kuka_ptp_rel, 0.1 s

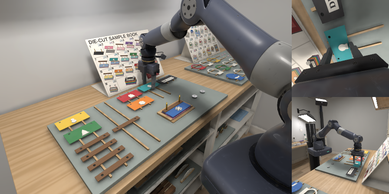R joints -8 70 40 0 69 78, 693 91 38, 0 0 -100, -94 -35 0, 57. Torso joints 499. Base. Camera -64 402 428, 81 -31 -50, -37 -93 -2

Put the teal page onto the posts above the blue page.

PTP_REL {A1 -0.02, A2 -2.40, A3 2.97, A4 0.00, A5 -0.58, A6 0.02}
GRIP(53.7)
